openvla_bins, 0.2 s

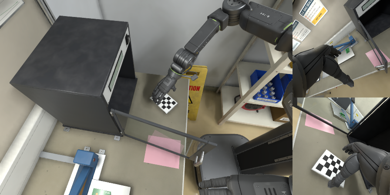R 96 -4 771, 3 54 84, -77 56 -32, 81, tips 13 -17 100, 18 95 101, 3 96 102, -10 96 98, -24 93 82. L 160 174 306, 2 50 86, 100 -1 -2, 81, tips 13 10 103, 18 -89 104, 3 -89 105, -11 -90 102, -24 -88 86. Camera 728, -2 -50 -86

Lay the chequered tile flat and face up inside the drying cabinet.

128 130 131 128 128 127 255 128 128 128 128 128 128 128 128 128 128 128 128 128 128 128 128 128 128 128 128 128 255 128 128 128 128 128 128 128 128 128 128 128 128 128 128 128
